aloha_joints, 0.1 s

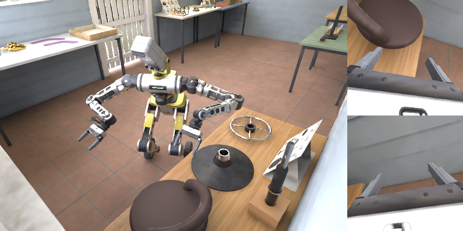R joints 30 60 -47 123 -8 -83 -96, 503 -357 234, 81 -47 -34, -50 -86 0, 110. L joints 54 74 -57 127 58 -51 -148, 477 232 260, 67 -32 -67, -42 -91 1, 110. Torso joints 97. Base. Camera 1368 367 1094, -81 -17 -56, -19 98 -3
[0.942, 1.292, -0.994, 2.208, 1.019, -0.890, -2.582, 1.00, 0.521, 1.052, -0.824, 2.155, -0.136, -1.456, -1.674, 1.00, 0.097, 0.000, 0.000, 0.000]

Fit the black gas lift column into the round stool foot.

[0.922, 1.325, -0.989, 2.206, 0.991, -0.863, -2.546, 1.00, 0.521, 1.052, -0.823, 2.155, -0.136, -1.456, -1.674, 1.00, 0.097, 0.000, 0.000, -0.001]
